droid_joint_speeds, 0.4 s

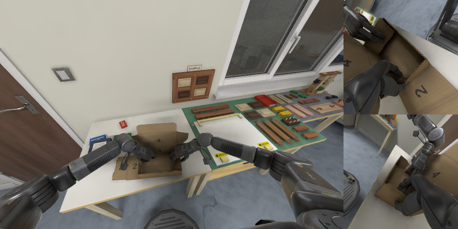R joints 41 44 -69 93 96 -45 -61, 382 -100 51, 2 17 -98, 6 98 17, 30, tips 16 29 123, 24 73 126, 6 74 124, -10 41 59, -22 40 54. L joints 46 33 -71 89 63 -63 -50, 430 113 30, 20 27 -94, 9 95 30, 25, tips 17 -42 122, 21 -56 121, -2 -108 123, -13 -106 122, -27 -103 103. Torso joints 389. Base. Camera 71 -13 708, 73 -11 -67, -15 -99 0

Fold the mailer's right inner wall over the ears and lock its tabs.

[-0.04, -0.06, 0.00, -0.09, 0.00, 0.02, -0.07, 0.69, 0.000, 0.000, 0.000, -0.001, 0.003, -0.001, 0.000, -0.003, 0.000, 0.000, 0.000, 0.000, 0.000, 0.000, 0.000, 0.00, 0.00, 0.00, -0.01, 0.01, 0.00, -0.01, 0.90, 0.000, 0.000, 0.000, 0.000, 0.000, 0.000, 0.000, 0.000, 0.000, 0.000, 0.000, 0.000, 0.000, 0.000, 0.000, 0.000, 0.000, 0.000, 0.000]
